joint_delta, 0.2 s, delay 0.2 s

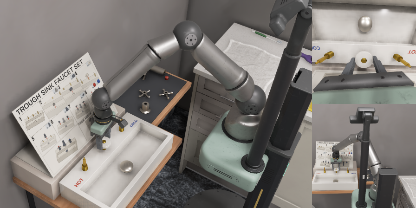R joints -25 41 25 92 -21 51 50, 457 377 131, 0 0 -100, -13 99 0, 53. Torso joints 538. Camera -207 1254 1382, 33 -64 -69, -85 -52 7

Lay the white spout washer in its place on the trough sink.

R495514493505494481504490
